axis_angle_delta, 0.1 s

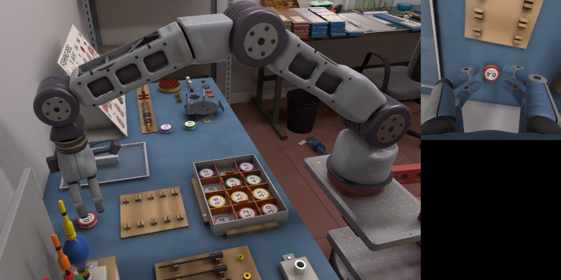R 1031 27 62, -2 -1 -100, -19 98 0, 39, tips 19 -28 147, 18 28 147, -18 28 147, -18 -28 147. Camera 903 634 583, -20 -82 -54, -97 24 0

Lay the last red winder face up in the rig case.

position: 1.6 0.4 0.5; rotation: 0.03 -0.14 -0.99 8.1; gripper: 3.1; thumb: 0.0 0.5 0.0; index: 0.0 -0.5 0.0; middle: 0.0 -0.5 0.0; ring: 0.0 0.5 0.0
